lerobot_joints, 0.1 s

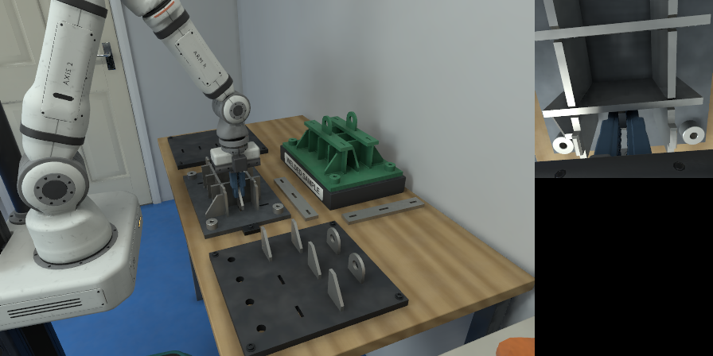R joints -16 18 132 0 31 -82, 425 104 47, 0 0 -100, 99 14 0, 6. Torso joints 484. Base. Camera 337 -709 527, 17 86 -48, 98 -22 -3
{"j1.pos": -16.0, "j2.pos": 17.6, "j3.pos": 131.7, "j4.pos": -0.3, "j5.pos": 30.6, "j6.pos": -81.5, "grip.pos": 5, "t1.pos": 483.9, "forward.pos": 0.0, "left.pos": 0.0, "turn_left.pos": 0.0}

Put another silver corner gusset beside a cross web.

{"j1.pos": -16.0, "j2.pos": 18.3, "j3.pos": 131.8, "j4.pos": -0.2, "j5.pos": 29.8, "j6.pos": -81.5, "grip.pos": 0, "t1.pos": 483.9, "forward.pos": 0.0, "left.pos": 0.0, "turn_left.pos": 0.0}
